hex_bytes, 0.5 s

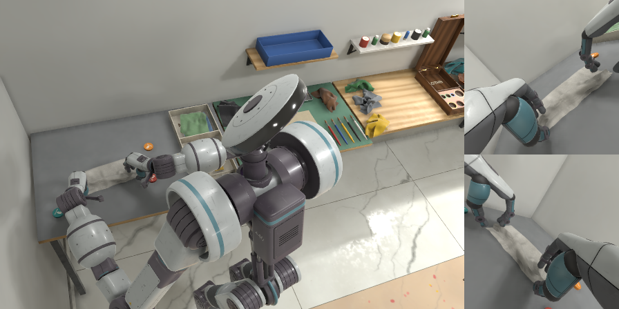R -279 1486 1026, -20 97 16, -75 -26 61, 30, tips 22 33 153, 30 83 155, 6 83 154. L -476 1487 923, -7 97 24, 29 25 -93, 30, tips 21 -33 153, 30 -83 155, 6 -83 154. Base. Camera 1531, 8 78 61, 99 -10 0

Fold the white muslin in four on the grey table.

85990365C8B1863655BEA80080080080080080080080080077879C63975280A86CBF2800800800800800800800800800800800800
